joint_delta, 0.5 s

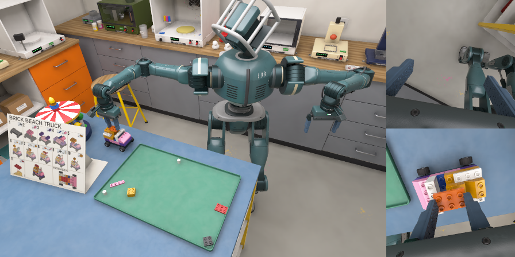R joints 92 116 -87 93 -91 94 -1, 200 -652 121, 0 -1 -100, -36 -93 1, 40. L joints 133 96 -119 144 -81 102 -130, 249 328 148, 0 1 -100, 0 -100 -1, 110. Torso joints 385. Base. Camera 1112 -154 906, -75 -8 -66, -6 100 -5

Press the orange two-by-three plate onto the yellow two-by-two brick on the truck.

R498505477495502468491489 L500497500500501499502500 B500500500
